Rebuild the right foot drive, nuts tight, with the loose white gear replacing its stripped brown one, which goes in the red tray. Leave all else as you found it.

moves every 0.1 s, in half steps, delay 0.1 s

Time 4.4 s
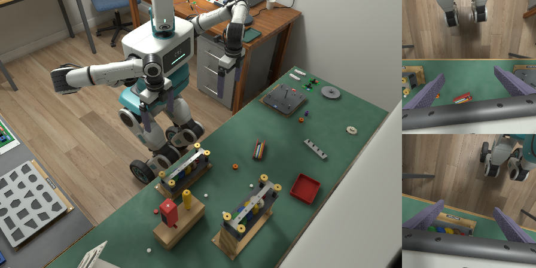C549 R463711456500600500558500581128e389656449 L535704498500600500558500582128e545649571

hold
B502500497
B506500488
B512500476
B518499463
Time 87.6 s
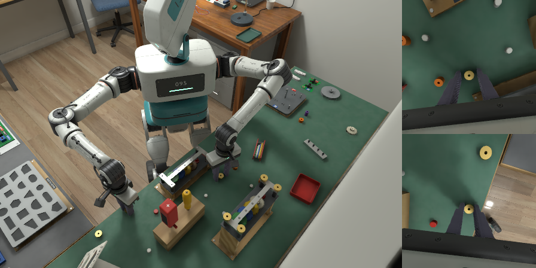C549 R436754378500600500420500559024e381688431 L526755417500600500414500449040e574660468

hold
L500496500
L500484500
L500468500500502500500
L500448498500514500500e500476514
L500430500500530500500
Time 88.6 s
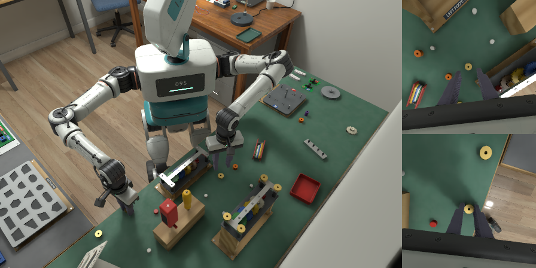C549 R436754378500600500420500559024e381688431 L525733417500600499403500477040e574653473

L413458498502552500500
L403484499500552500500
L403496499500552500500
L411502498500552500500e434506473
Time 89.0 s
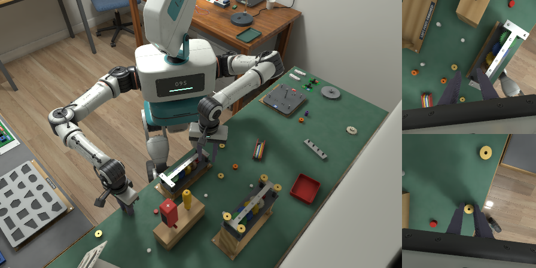C549 R436754379500600500420500559024e381688431 L508723417500600500401500517040e563651467

L425516498500554500500
L443528498498552500500
L467536498500546502500
L486540498500540502500
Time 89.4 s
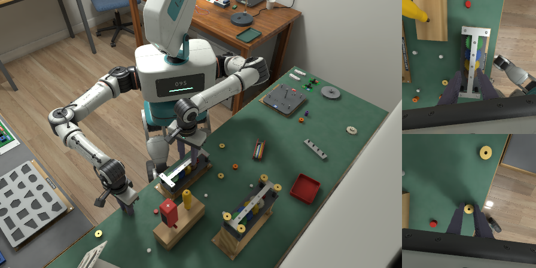C549 R436754379500600500420500559024e381688431 L491726416501600500416501554040e551654461

L496536501500524502500
L500526500
hold
L500504500
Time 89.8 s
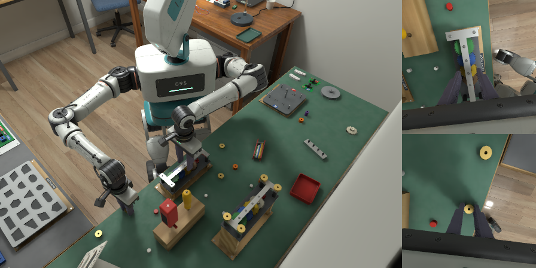C549 R436754379500600500420500559024e381688431 L489733416500600500428500569040e551659459

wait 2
R500502500500500500514 L502500500500500500460
hold
L500500498
L500500498
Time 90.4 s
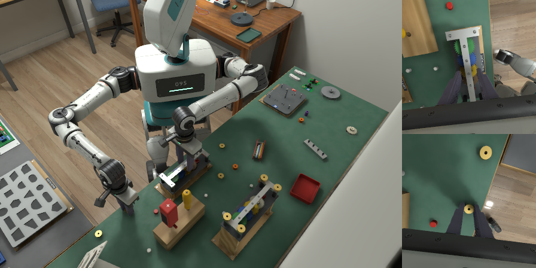C549 R436754379500600500420500559024e381688431 L490733416500600500428500569040e551659459

hold
hold
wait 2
R500496500
R500484500
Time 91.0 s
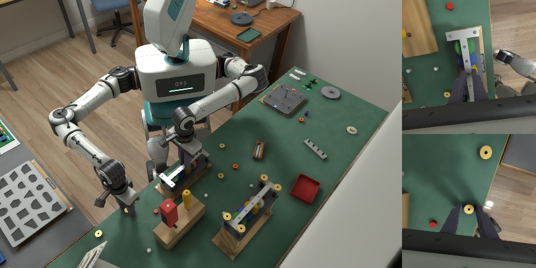C549 R436755379500600500419500559038e381688431 L490733416500600500428500569015e551659459

R502468500 L500498500
R504450501 L500486500
R509436507500502500500 L502470500
R525426519500504500500 L512454498
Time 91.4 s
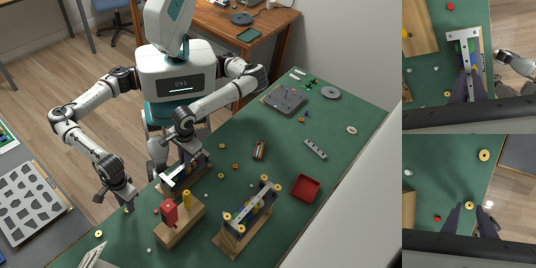C549 R436746379500600500420500560038e382686431 L490731416500600500428500569015e551659459

R543424533500504500500 L530448496
R558432543500504502500 L559464492
R567440549 L585484487
R576454554502502500500 L599496485
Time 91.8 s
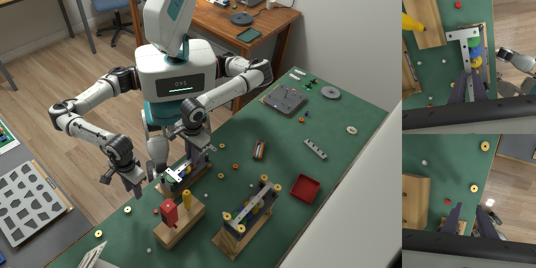C549 R446731386500600499422500562038e385679430 L499723415500600500428500569015e555656462

R580464556502504500500e541472490 L601498486e564502526
R581474560500504500500e545472490 L601500486500500498500
R583482561500504500500e549478489 L601500484
R585490561e555484489 L599512485
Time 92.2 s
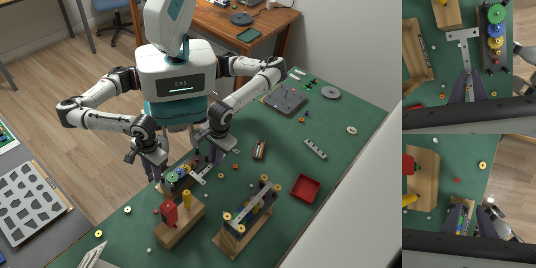C549 R463723399500600499423500564038e395674427 L521723412500600500428500569015e569657467

R585496559502504500500e559486490 L593528485
R585498559e561488492 L571552488
R583500559500504498500e564488493 L546572494
R576506554500504498500e560490496 L524580497
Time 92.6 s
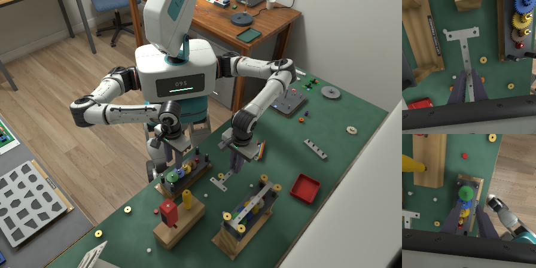C549 R482722412499600500425500566038e408670425 L538731409500600500428500569015e580662471

R565514548 L508576499
R545530532502504500500 L500566500
R525546519 L498556498
R511550509500502498500 L498546498
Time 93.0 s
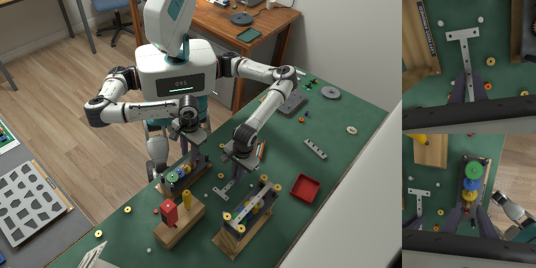C549 R494727421499600500427500568038e419669425 L540747409500600500428500569015e583668470

R504544503 L498538500
R500532500 L500526500
R498524498 L500518500
L500508500
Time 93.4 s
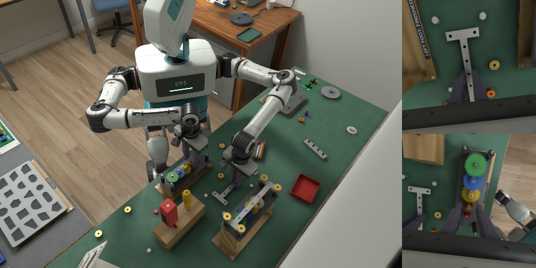C549 R495736422500600499427500569038e420674423 L540754409500600500428500569015e583672469

R500504500
hold
hold
R500500500500500500462 L500502500500500500524
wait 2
L500500500
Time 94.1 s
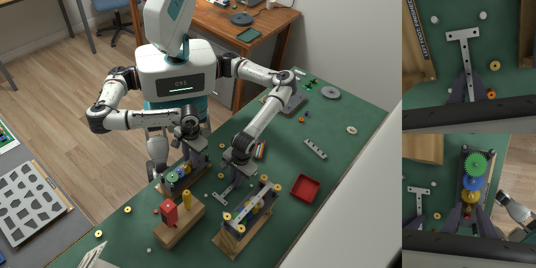C549 R495737422500600500427500569038e420675423 L540755409500600500428500569015e583673468

L500494500
R500496500 L500484500
R500484500 L500474500
R500470500500502500500e501480506 L498466500
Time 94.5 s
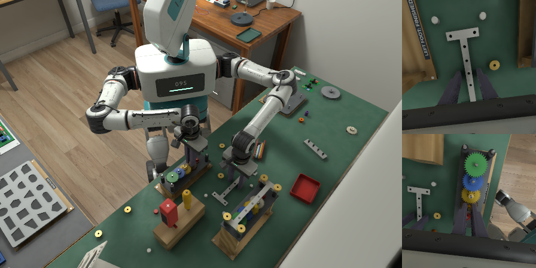C549 R495737422500600500427500569011e420675423 L540754409500600500428500569039e583672469

R498452498500516500500e501468510 L496454501
R490438489500534500500 L490442501
R467448466500556500500 L470432504e480462501
R446468445500572500500 L448430507
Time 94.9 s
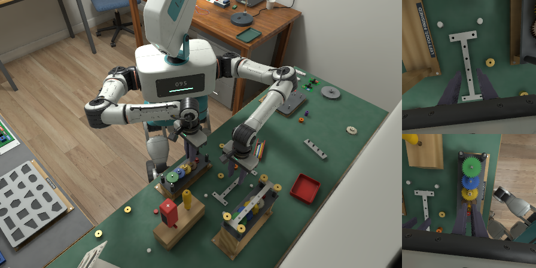C549 R494727421500600500437501577011e419669425 L539744409500600500427500569039e582668470

R432486430502580500500 L429432510
R430496427500580500500 L419440513
R427502425500580502500e453498508 L411448512
R427504425500580502500e459496510 L405460513
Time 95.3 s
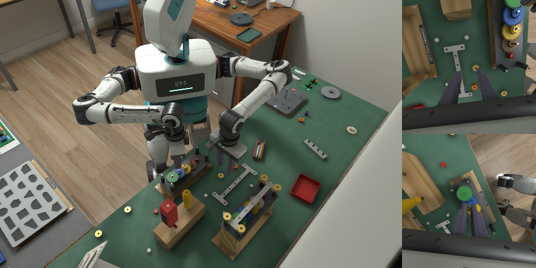C549 R481723407501600500489500599011e409668426 L525729411500600500428500569039e574660468

R427506425498580500500 L401474513
R429510425498580500500 L401486515
R429516425500580500500 L407496513
R430522427500580502500e482508502 L417506511
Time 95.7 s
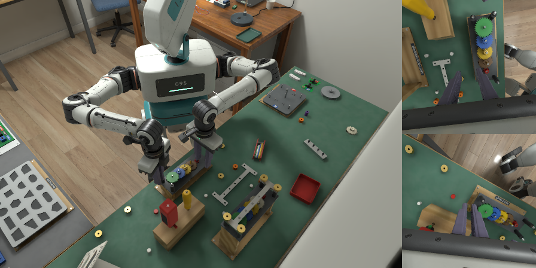C549 R465724391501600500548500588011e400669427 L504723414501600500427500569039e560656463

R430524429498580502500e486508502 L439524508
R432526428498580500500e490510499 L461542507
R432532428498580500500 L480548503
R432534428498580500500 L494544501
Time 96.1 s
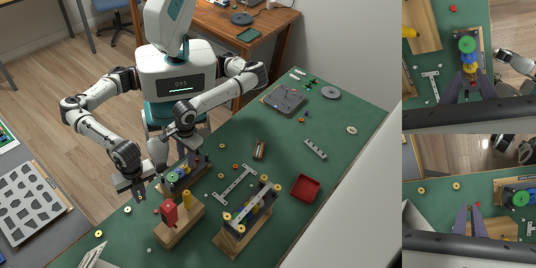C549 R450729375500600500590499545011e397671427 L490728416501600500428500569039e550657460

R436534430498580500500 L500534500
R439534434500580502500 L500524500
R446538443500580502500 L500512500
R455542454498578502500
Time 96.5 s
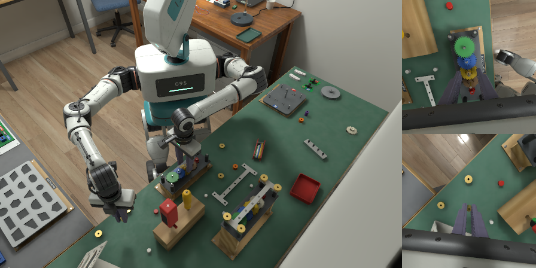C549 R436737359500600501599500485011e400676425 L489735416500600500428500569039e551660458

R472548470498574500500e513518494
R486552484498564500500
R495546495498538500500
R500538498
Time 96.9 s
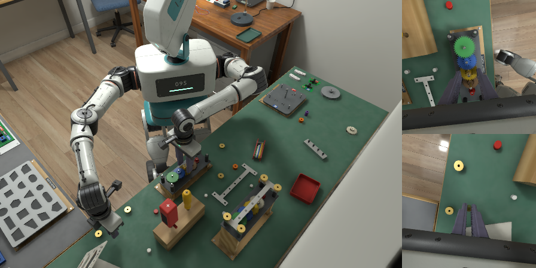C549 R429747352500600500576500435011e404681423 L489736416500600500428500569039e551661458

R500528500
R502520500
R500510500500500500500
hold
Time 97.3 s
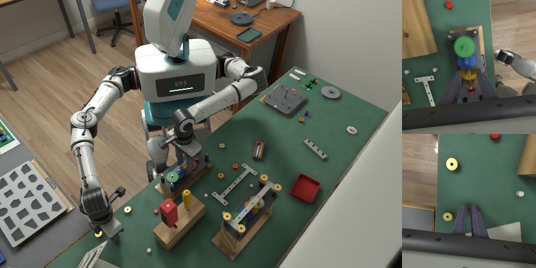C549 R429754352500600500573500431011e403684423 L489736416500600500428500569039e551661458

hold
R500500500500500500540 L500500500500500500460
R500500500500500500540 L500500498
R500500500500500500540
R500498500500500500540
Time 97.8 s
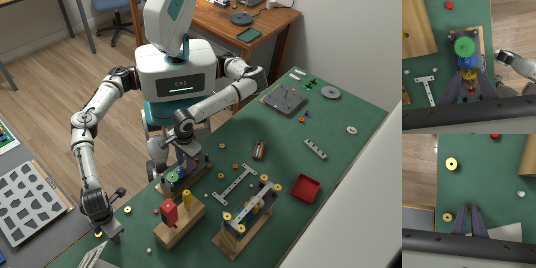C549 R428754352500600500572500431021e403685423 L489736416500600500428500569039e551661458

R500484502500500500521
R502466502500494500500 L500498500
R507448505500466500500 L500486500
R514434512500432500500 L502470502e497480510
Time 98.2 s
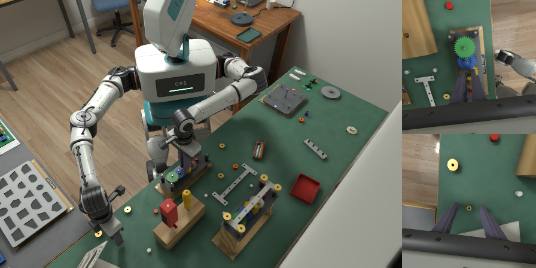C549 R429750352500600500574500432064e403683423 L489736416500600500428500569011e551661458

R533434534500410500500 L504452503
R552442556500402500500e474462514 L515442508
R564452568500398502500e474466516 L540452527
R570460573502396500500e483474512 L566472544
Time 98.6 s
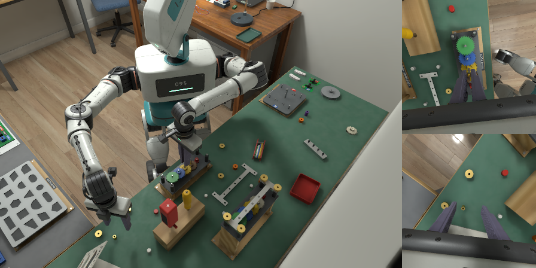C549 R435737359500600499599500487064e399676425 L491726416500600500428500569011e551656461

R573464575502396500500e493482507 L582490554
R571466575502398500500e501482506 L586498555
R570466573502398500500 L586504557
R573470575502398500500 L586508557
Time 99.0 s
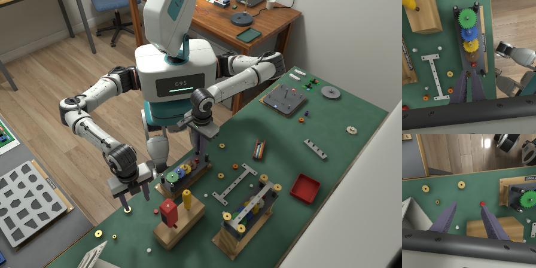C549 R451729375500600499579500561064e397671428 L507723427500600499428500569011e569652470

R575476575500398500500 L586516555
R573482575500396500500e526488497 L584524555
R568490572502396500500e530488496 L582532554
R561500564502398500500 L579540550
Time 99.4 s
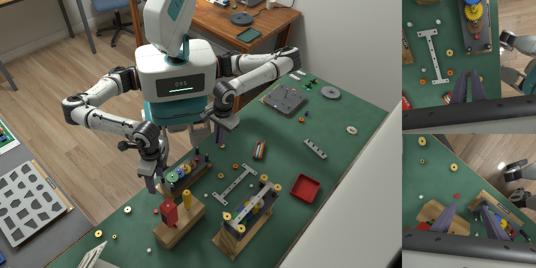C549 R466723392500600499514501599064e401669427 L525726439500600500428500569011e587656482

R547524548502398500500 L573546549
R533542532502402500500 L567552546e552536560
R516548516502430500500 L555554535
R505544505500460500500 L542556527
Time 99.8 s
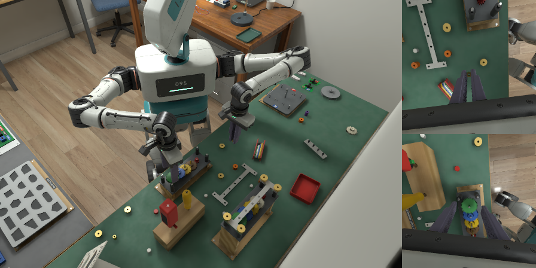C549 R477727403500600500441500581064e406672425 L541736450500600500428500569011e601664496

R500536500500482498500 L526556517
R498526500 L513554508
R498514498 L504548503
L500540500
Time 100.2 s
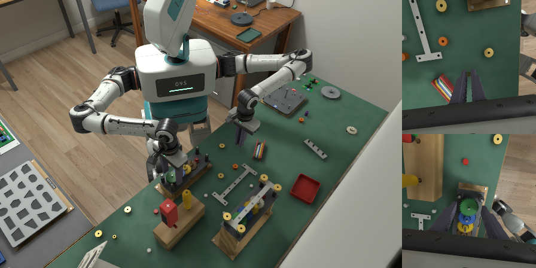C549 R477735404500600500427500568064e405676424 L548748454500600500428500569011e606671501

L500528500
L500518500
L500510500
hold
